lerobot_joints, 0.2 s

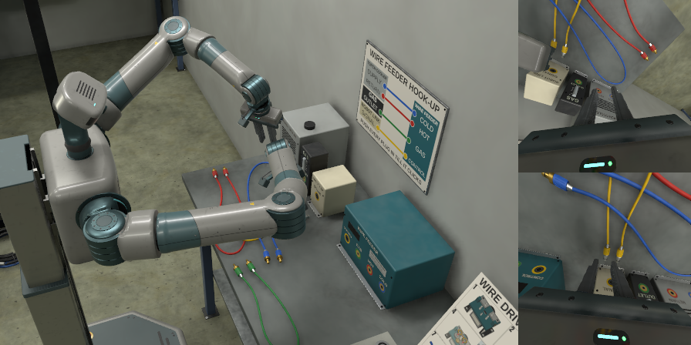R joints 94 18 -101 94 74 -74 75, 698 -26 84, 34 2 -94, -7 100 0, 30. L joints 119 25 -114 101 -85 83 -69, 655 162 229, 26 22 -94, -65 76 0, 32. Torso joints 666. Base. Camera 51 -1278 1364, 29 72 -63, 93 -37 0
{"right_j1.pos": 94.4, "right_j2.pos": 18.3, "right_j3.pos": -101.3, "right_j4.pos": 93.7, "right_j5.pos": 73.8, "right_j6.pos": -73.9, "right_j7.pos": 75.0, "right_grip.pos": 23, "left_j1.pos": 118.8, "left_j2.pos": 25.4, "left_j3.pos": -113.6, "left_j4.pos": 100.9, "left_j5.pos": -85.2, "left_j6.pos": 82.8, "left_j7.pos": -68.6, "left_grip.pos": 25, "t1.pos": 665.8, "forward.pos": 0.0, "left.pos": 0.0, "turn_left.pos": 0.0}

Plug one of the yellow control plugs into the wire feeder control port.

{"right_j1.pos": 91.6, "right_j2.pos": 18.1, "right_j3.pos": -102.5, "right_j4.pos": 93.2, "right_j5.pos": 70.9, "right_j6.pos": -72.0, "right_j7.pos": 75.4, "right_grip.pos": 23, "left_j1.pos": 118.8, "left_j2.pos": 25.4, "left_j3.pos": -113.6, "left_j4.pos": 100.8, "left_j5.pos": -85.2, "left_j6.pos": 82.8, "left_j7.pos": -68.7, "left_grip.pos": 25, "t1.pos": 665.8, "forward.pos": -0.1, "left.pos": -0.1, "turn_left.pos": 0.0}
